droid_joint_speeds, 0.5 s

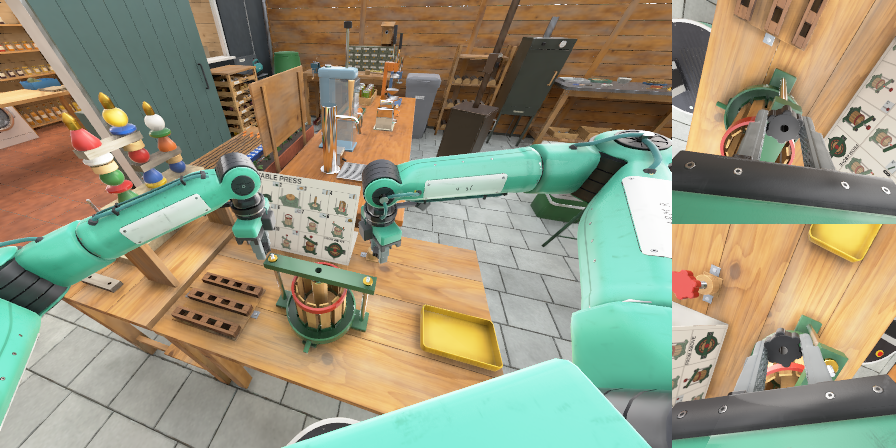R joints 104 48 -104 123 -87 88 -21, 476 -215 260, 2 -12 -99, -100 -8 -1, 35. L joints 80 27 -74 104 83 -102 149, 551 70 266, 0 -1 -100, 96 -27 0, 35. Torso joints 677. Base. Camera 137 -21 694, 72 -17 -67, -23 -97 0

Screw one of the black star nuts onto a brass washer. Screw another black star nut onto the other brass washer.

[0.02, -0.08, 0.04, 0.25, -0.02, -0.04, -0.46, 0.77, 0.00, 0.00, 0.00, 0.00, 0.00, 0.00, 0.00, 0.77, -0.001, 0.000, 0.000, 0.000]
